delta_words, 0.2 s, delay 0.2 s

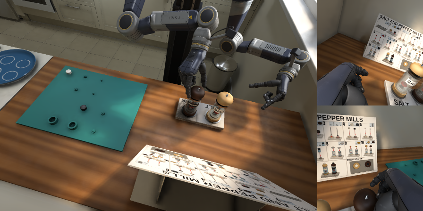R 173 449 395, 31 88 -36, -76 0 -65, 47, tips 15 4 125, 15 89 126, 6 44 74, -10 40 66, -22 39 59. L 458 513 429, -86 50 -10, -11 0 99, 72, tips 15 12 123, 15 -106 124, 6 -44 74, -10 -40 66, -22 -39 59. Base. Camera 1463, 6 82 57, 100 -7 0

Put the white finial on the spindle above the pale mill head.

R left 67 up 11 away 23 close 12t500511500i500490500m500500500r500500500l500500500 L right 0 tipaway 0 close 1t500500500i500500500m500500500r500500500l500500501 B500500500
